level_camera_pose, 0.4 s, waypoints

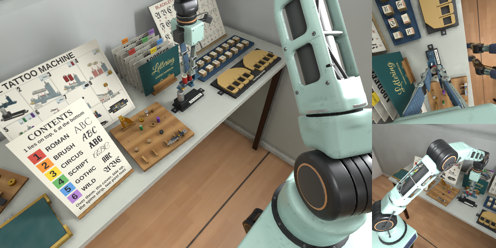R -17 527 719, 0 100 0, 72 0 -70, 19. Base. Camera 682, -4 76 65, 100 5 0
R496632430500600500572500430019 B500500500

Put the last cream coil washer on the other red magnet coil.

R496632430500600500572500430029
